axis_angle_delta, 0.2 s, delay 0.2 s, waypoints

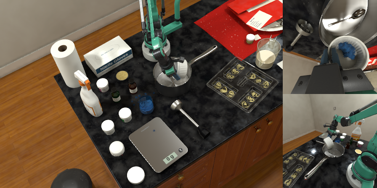R 286 -67 140, 17 37 -91, -90 43 0, 9. Camera 1038 -574 1314, -53 23 -82, 52 85 -10

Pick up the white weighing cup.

position: 0.1 0.3 0.4; rotation: 0.90 -0.43 0.01 30.4; gripper: 0.0
